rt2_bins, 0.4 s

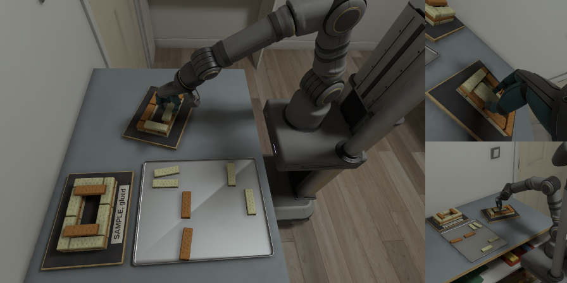R 544 42 81, 2 -1 -100, 96 -26 2, 11, tips 13 22 104, 13 54 105, 6 37 53. Base. Camera 472 525 631, -9 -54 -83, -100 7 6

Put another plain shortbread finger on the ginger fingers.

0 129 128 126 128 128 128 255 128 128 128 128 128 128 128 128 128 128 128 128
